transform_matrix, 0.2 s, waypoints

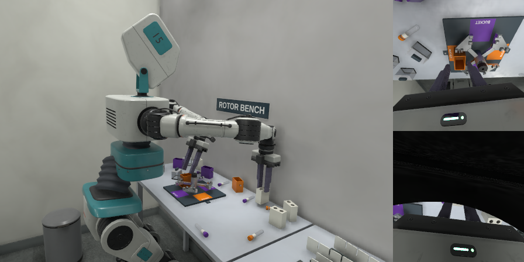R 527 -318 778, 0 -1 -100, 3 -100 1, 31. L 324 20 792, -38 -1 -92, 12 -99 -4, 53. Base. Camera -306 -1068 1232, 52 84 -18, 85 -52 3
right matrix: 0.999 0.033 0.002 0.527 0.033 -0.999 -0.007 -0.318 0.002 0.007 -1.000 0.778; gripper: 0.031
left matrix: 0.917 0.119 -0.380 0.324 0.125 -0.992 -0.009 0.020 -0.378 -0.039 -0.925 0.792; gripper: 0.053
base: 0.000 0.000 0.000

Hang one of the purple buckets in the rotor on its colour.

right matrix: 1.000 0.023 0.004 0.515 0.023 -1.000 0.002 -0.299 0.004 -0.002 -1.000 0.798; gripper: 0.025
left matrix: 0.861 0.392 -0.324 0.352 0.408 -0.913 -0.018 0.027 -0.303 -0.117 -0.946 0.802
